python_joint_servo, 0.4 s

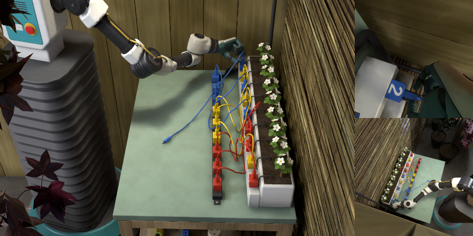R joints 3 38 62 -43 -41 25, 403 -693 115, -17 -89 -42, 98 -20 3, 11, tips 17 28 106, 18 64 108, 6 45 64, -10 43 57, -22 42 51. Torso joints 438. Base. Camera -1282 -989 1242, 71 26 -65, 31 -95 -4
arm.servo_j([0.053, 0.660, 1.086, -0.755, -0.723, 0.440])
arm.gripper.move(0.011)
arm.move_thumb(0.017, 0.028, 0.106)
arm.move_index(0.018, 0.064, 0.108)
arm.move_middle(0.006, 0.045, 0.064)
arm.move_ring(-0.010, 0.043, 0.057)
arm.move_little(-0.022, 0.042, 0.051)
torso.move(0.438)
base.move(0.000, 0.000, 0.000)

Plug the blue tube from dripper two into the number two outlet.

arm.servo_j([-0.007, 0.653, 1.495, -0.403, -1.110, 0.122])
arm.gripper.move(0.013)
arm.move_thumb(0.017, 0.027, 0.106)
arm.move_index(0.017, 0.067, 0.108)
arm.move_middle(0.006, 0.043, 0.073)
arm.move_ring(-0.010, 0.042, 0.063)
arm.move_little(-0.021, 0.040, 0.056)
